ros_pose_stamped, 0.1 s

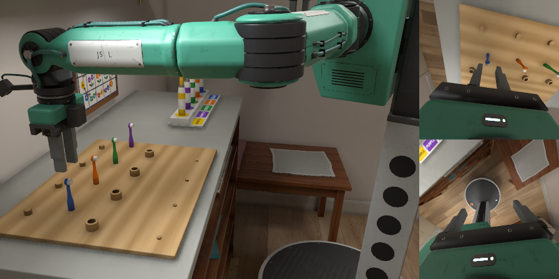R 302 -156 337, 0 0 -100, 0 -100 0, 110. L 415 755 119, 0 -1 -100, 38 -92 1, 31. Base. Camera -154 1152 426, 49 -79 -38, -85 -53 2
right_pose: {position: {x: 0.3021, y: -0.1563, z: 0.3370}, orientation: {x: 1.000, y: 0.000, z: -0.001, w: 0.001}}
right_gripper: {position: 0.1100}
left_pose: {position: {x: 0.4146, y: 0.7551, z: 0.1189}, orientation: {x: 0.981, y: 0.194, z: -0.001, w: 0.003}}
left_gripper: {position: 0.0306}
base: {forward: 0.0000, left: 0.0000, turn_left: 0.000}

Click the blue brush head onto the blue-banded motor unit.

right_pose: {position: {x: 0.3019, y: -0.1564, z: 0.3366}, orientation: {x: 1.000, y: 0.000, z: -0.001, w: 0.000}}
left_pose: {position: {x: 0.4131, y: 0.7603, z: 0.1076}, orientation: {x: 0.981, y: 0.194, z: -0.001, w: 0.001}}
base: {forward: -0.0001, left: 0.0001, turn_left: 0.000}
